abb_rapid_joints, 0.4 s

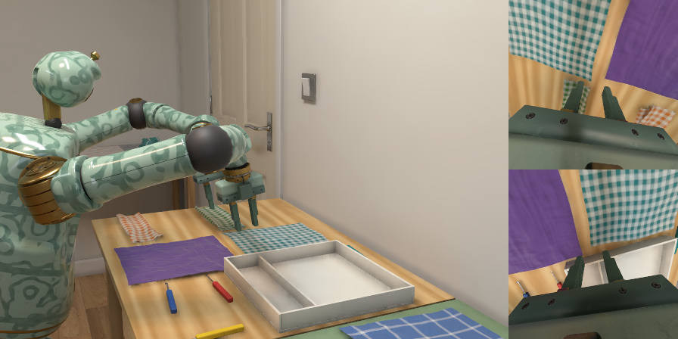R joints 126 29 -106 99 -111 92 -50, 576 -119 104, 17 0 -99, 99 0 17, 35. L joints 124 25 -103 96 -113 95 -49, 578 92 106, 17 0 -99, -99 0 -17, 35. Torso joints 167. Base. Camera 95 -1312 521, 38 90 -21, 92 -39 -1
T_ROB_R: MoveAbsJ [126.1,29.0,-106.2,98.8,-111.2,92.5,-49.8], vmax, fine, tool0;
T_ROB_R: g_MoveTo 34.9;
T_ROB_L: MoveAbsJ [124.3,25.1,-103.4,96.3,-113.1,94.7,-48.7], vmax, fine, tool0;
T_ROB_L: g_MoveTo 35.1;
Set_torso [166.5];
Set_base [0.0,0.0,0.0];

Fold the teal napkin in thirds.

T_ROB_R: MoveAbsJ [123.8,25.3,-106.8,88.3,-108.4,93.1,-56.8], vmax, fine, tool0;
T_ROB_R: g_MoveTo 37.9;
T_ROB_L: MoveAbsJ [122.1,21.3,-104.4,85.0,-110.1,95.1,-57.3], vmax, fine, tool0;
T_ROB_L: g_MoveTo 38.1;
Set_base [0.0,-0.3,0.0];
